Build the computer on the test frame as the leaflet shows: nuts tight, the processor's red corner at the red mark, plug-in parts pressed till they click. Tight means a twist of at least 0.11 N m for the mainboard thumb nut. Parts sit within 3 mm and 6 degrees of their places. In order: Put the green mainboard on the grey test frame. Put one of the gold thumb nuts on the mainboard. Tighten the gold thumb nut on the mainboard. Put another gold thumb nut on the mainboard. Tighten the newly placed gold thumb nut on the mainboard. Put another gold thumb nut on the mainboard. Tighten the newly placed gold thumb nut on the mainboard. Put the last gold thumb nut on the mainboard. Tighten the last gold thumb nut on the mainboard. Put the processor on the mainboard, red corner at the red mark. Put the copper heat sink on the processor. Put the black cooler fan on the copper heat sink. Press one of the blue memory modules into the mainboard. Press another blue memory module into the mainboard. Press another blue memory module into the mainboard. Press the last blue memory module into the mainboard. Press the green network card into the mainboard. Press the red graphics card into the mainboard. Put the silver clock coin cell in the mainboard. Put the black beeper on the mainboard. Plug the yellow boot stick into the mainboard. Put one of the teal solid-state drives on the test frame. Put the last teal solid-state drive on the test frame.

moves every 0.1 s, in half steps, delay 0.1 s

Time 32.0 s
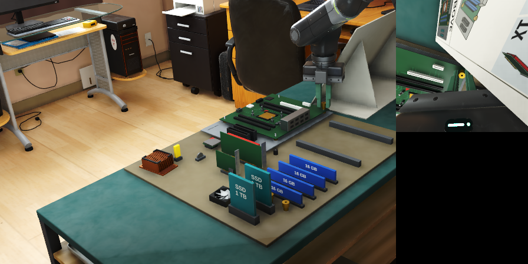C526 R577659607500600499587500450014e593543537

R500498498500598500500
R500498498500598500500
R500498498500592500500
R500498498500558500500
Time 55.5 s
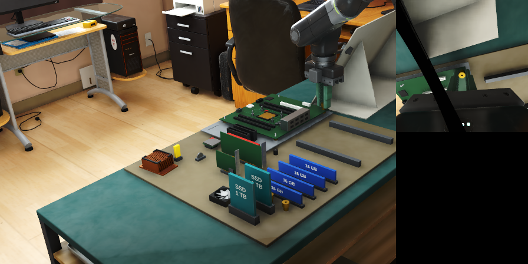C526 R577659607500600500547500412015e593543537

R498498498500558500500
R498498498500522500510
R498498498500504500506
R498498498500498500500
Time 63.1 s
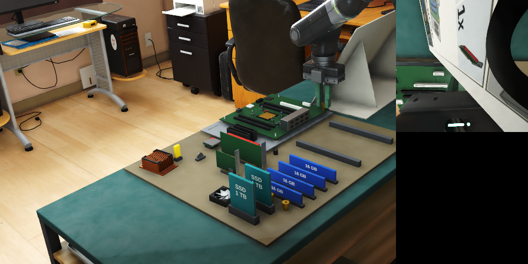C526 R577659607500600499575499434015e593543537

hold
hold
hold
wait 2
R500486498
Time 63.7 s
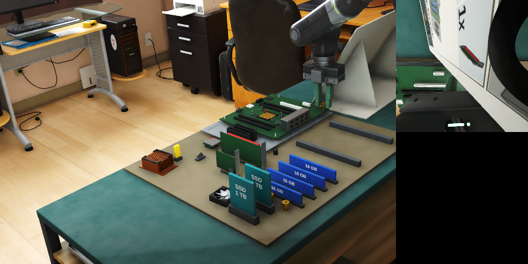C526 R577659607500600499575499434022e593543537

R499470496
R495454483
R487450467502500500505
R476464439500504500500
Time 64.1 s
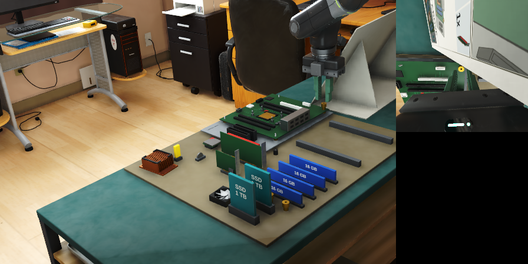C526 R576652605500600500575500434022e594540534

R466484415500510500500
R462496402500510500500
R462500400500510500500
R460500400500510500500
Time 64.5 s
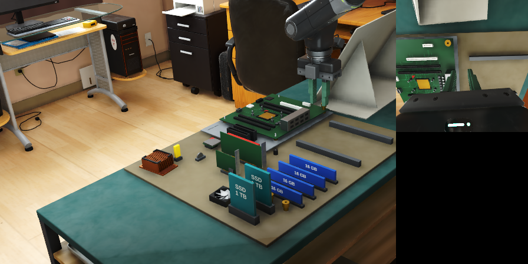C526 R569649587500600500571500430027e593532522

R460498400500510500500
R462498400500508502500
R463500398500508502500
R460500400498510500500
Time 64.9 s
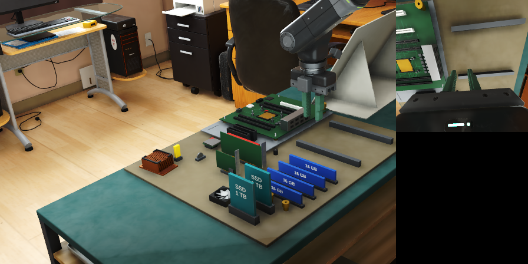C526 R560649565500600501566500425027e591526509

R460500400498510500500
R462500400500508500500
R462500400500508502500
R462500400498510502500
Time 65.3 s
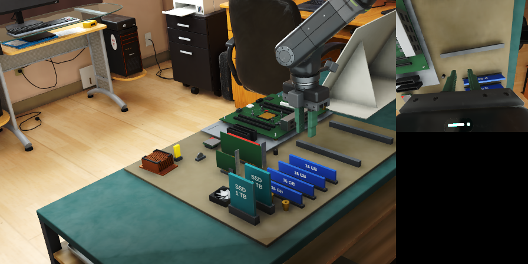C526 R552650543500600501560500420027e590522496

R462500400498510500500
R462500400500508500500
R462500400500508502500
R462500400498510502500
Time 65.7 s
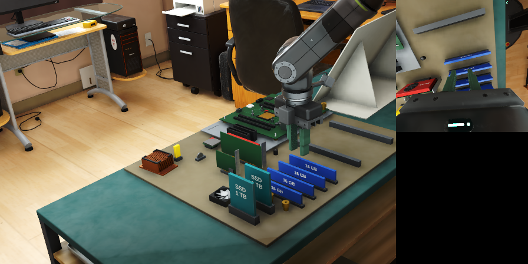C526 R543650521501600501554500416027e589520485

R460500402498510502500
R460500402498510500500
R463504406500508500500
R470520426500506502500
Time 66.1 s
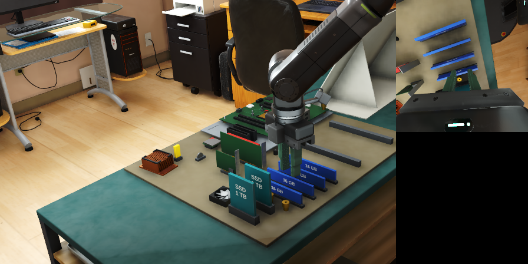C526 R535650499501600501548500412027e587519476

R479538448498504502500
R488540474
R497532491
R502516500
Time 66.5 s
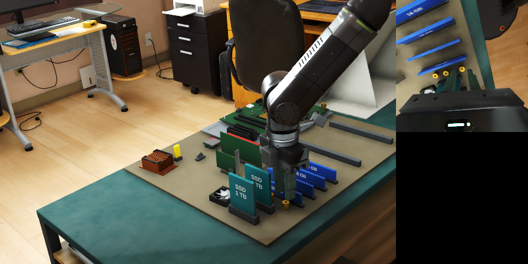C526 R530658489500600500546500411027e580522471

R502504500
hold
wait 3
R504500503
hold
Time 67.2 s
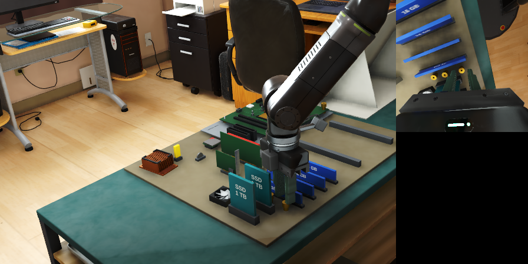C526 R531659489500600500546500411027e578523471

hold
hold
R502508502
R502516502
R502520500
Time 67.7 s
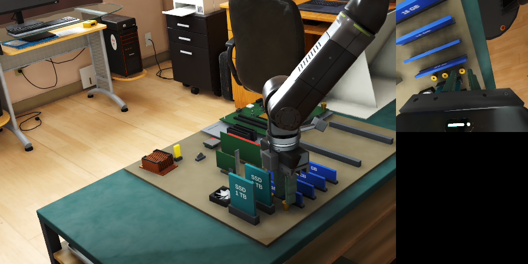C526 R531660489500600500546500411027e577523471

R502518500
R502514500
R502508500
hold
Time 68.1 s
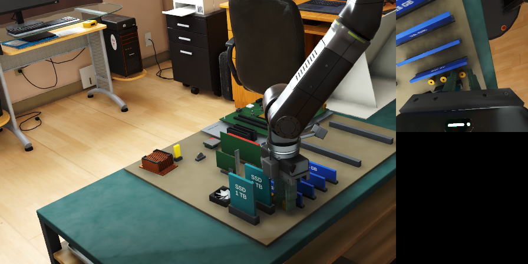C526 R531664489500600500546500411027e574525471

hold
R502498500500500500473
hold
hold
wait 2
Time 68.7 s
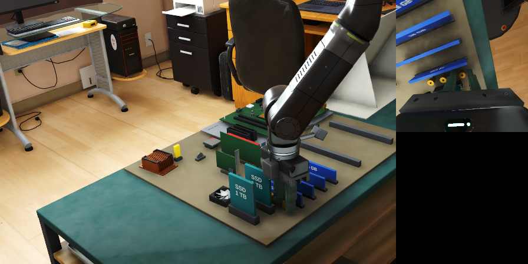C526 R531664489500600500546500411027e573526471

hold
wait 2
R502486500
R502468500
R502444502
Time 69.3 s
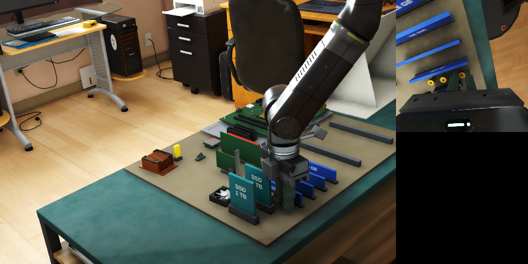C526 R531663489500600500546500411015e574525471

R503432507
R505440519500496500500
R506460534500490500500
R508480546500482500500
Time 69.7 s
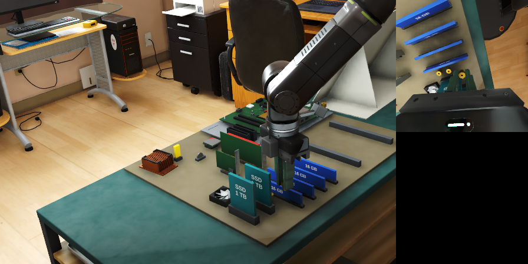C526 R531651491500600500547500412015e585520472

R509492556500472500500
R510498571500466500500
R512500585502464500500
R513500591502464500500
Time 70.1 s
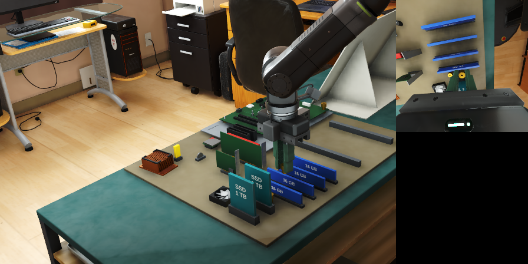C526 R532648504500600499563500423015e587519477

R513498590500462498500
R513498590500462498500
R513498590502462500500
R513500588502462500500
